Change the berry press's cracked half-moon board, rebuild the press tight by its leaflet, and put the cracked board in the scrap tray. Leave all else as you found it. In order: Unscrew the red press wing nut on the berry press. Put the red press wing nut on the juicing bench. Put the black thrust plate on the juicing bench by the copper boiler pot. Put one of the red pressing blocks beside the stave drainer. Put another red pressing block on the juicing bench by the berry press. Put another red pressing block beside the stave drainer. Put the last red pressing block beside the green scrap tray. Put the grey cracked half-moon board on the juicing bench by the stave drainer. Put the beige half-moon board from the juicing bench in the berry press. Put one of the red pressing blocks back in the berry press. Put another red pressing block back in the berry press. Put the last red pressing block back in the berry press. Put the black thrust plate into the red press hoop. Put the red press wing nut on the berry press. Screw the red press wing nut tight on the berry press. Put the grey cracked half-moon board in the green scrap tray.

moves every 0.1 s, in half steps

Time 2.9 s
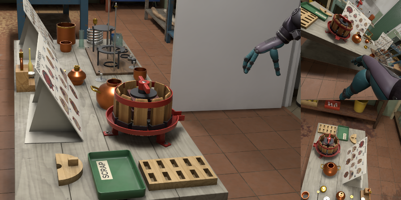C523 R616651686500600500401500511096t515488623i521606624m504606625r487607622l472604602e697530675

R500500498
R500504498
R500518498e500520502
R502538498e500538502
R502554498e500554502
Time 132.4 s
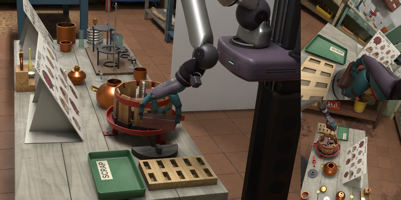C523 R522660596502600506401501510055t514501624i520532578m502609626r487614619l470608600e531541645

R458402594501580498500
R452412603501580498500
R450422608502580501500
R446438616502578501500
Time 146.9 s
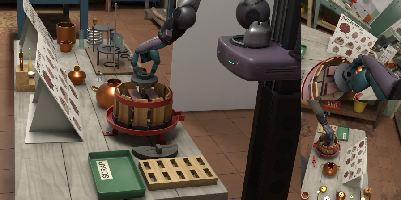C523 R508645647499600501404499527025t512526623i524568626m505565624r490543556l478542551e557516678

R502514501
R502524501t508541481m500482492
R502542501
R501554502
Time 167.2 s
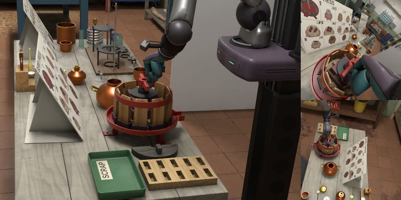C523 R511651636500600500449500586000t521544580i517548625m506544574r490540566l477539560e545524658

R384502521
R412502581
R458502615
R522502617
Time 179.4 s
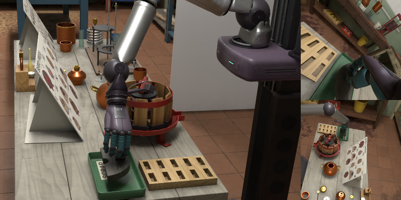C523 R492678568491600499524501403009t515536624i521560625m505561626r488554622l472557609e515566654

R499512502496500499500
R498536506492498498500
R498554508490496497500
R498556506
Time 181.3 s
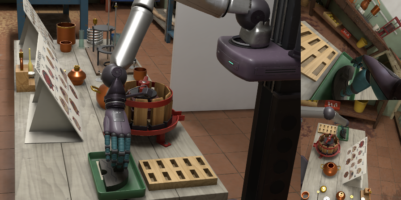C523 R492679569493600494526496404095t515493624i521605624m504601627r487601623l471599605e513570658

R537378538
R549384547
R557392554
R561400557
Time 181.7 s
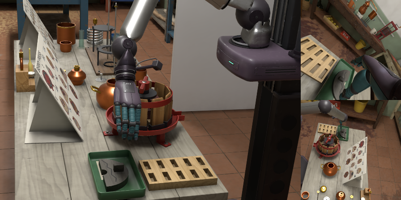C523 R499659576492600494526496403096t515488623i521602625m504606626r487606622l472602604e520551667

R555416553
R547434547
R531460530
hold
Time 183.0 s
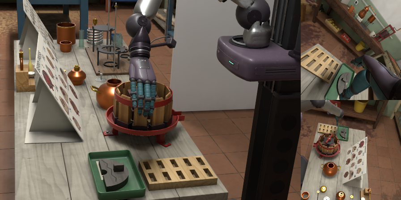C523 R508646584493600494526496404096t515488623i521602625m504606626r487606622l472602604e528539676

done
